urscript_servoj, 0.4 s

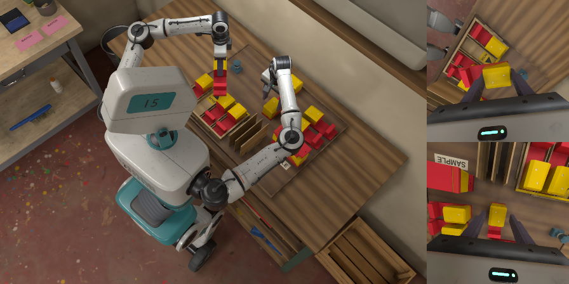R joints 94 18 -86 64 -88 96 -129, 572 -121 118, 0 0 -100, 10 99 0, 69. L joints 108 24 -95 74 105 -97 -1, 534 139 193, 0 0 -100, 77 63 0, 68. Torso joints 315. Base. Camera -222 -484 1458, 33 29 -90, 64 -77 -2
servoj([1.6463, 0.3201, -1.5094, 1.1104, -1.5402, 1.6803, -2.2470]) # right
rq_move(118) # right
servoj([1.8863, 0.4273, -1.6508, 1.2897, 1.8277, -1.7003, -0.0163]) # left
rq_move(119) # left
set_torso([0.315])
set_base([0.000, 0.000, 0.0000])

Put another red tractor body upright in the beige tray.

servoj([1.6467, 0.3211, -1.5100, 1.1142, -1.5411, 1.6791, -2.2438]) # right
servoj([1.8731, 0.4798, -1.6063, 1.4511, 1.8263, -1.7054, -0.1869]) # left
rq_move(139) # left
set_base([0.000, 0.000, -0.0003])
